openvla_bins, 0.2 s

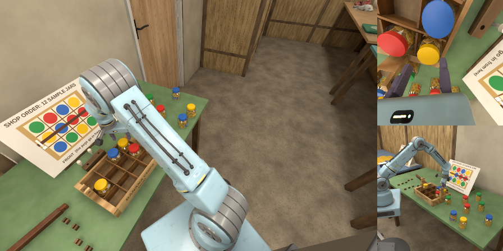R -348 59 793, 0 68 73, -100 6 -6, 58. Base. Camera 752, 0 -67 -74

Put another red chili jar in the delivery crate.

139 98 123 128 128 128 211 128 128 128
